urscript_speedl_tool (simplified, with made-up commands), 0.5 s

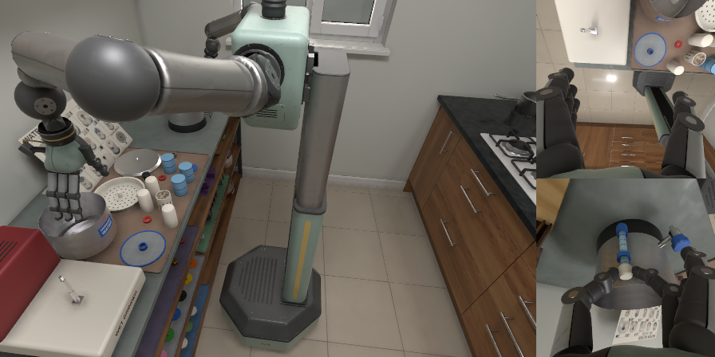R -336 727 1549, -31 90 -30, 66 -3 -75, 14, tips 0 -17 144, 23 78 145, 0 15 146, -23 86 142. L -406 502 514, 0 100 0, 12 0 99, 126, tips 0 76 145, 23 -74 147, 0 -74 147, -23 -74 147. Base. Camera 1723, 2 66 75, 100 -3 0

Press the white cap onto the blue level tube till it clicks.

right: speedl(in_tool([0.002, -0.002, 0.002, 0.00, 0.00, 0.00]), a=5)
right: rq_move(255)
right: set_thumb([0.000, 0.018, -0.009])
right: set_index([0.000, 0.000, 0.000])
right: set_middle([0.000, -0.026, -0.017])
right: set_ring([0.000, 0.000, 0.000])
left: speedl(in_tool([0.001, 0.000, 0.000, 0.00, 0.00, 0.00]), a=5)
left: rq_move(0)
left: set_thumb([0.000, 0.000, 0.000])
left: set_index([0.000, 0.000, 0.000])
left: set_middle([0.000, 0.000, 0.000])
left: set_ring([0.000, 0.000, 0.000])
set_base([0.000, 0.000, 0.000])
